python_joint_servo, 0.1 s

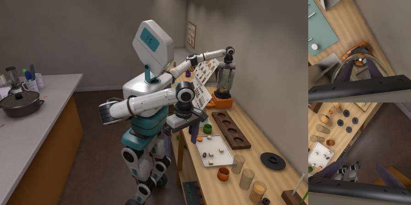R joints 146 52 -121 84 -60 109 -127, 430 -359 361, 0 0 -100, -42 -91 0, 128. L joints 142 77 -129 56 -88 105 -102, 369 678 234, 0 0 -100, 98 21 0, 51. Torso joints 388. Base. Camera 651 -913 932, -46 73 -51, 85 52 -2
right.servo_j([2.542, 0.909, -2.113, 1.470, -1.046, 1.894, -2.222])
right.gripper.move(0.128)
left.servo_j([2.471, 1.337, -2.255, 0.974, -1.532, 1.838, -1.785])
left.gripper.move(0.051)
torso.move(0.388)
base.move(0.000, 0.000, 0.000)

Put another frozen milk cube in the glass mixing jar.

left.servo_j([2.490, 1.261, -2.222, 0.877, -1.535, 1.910, -1.825])
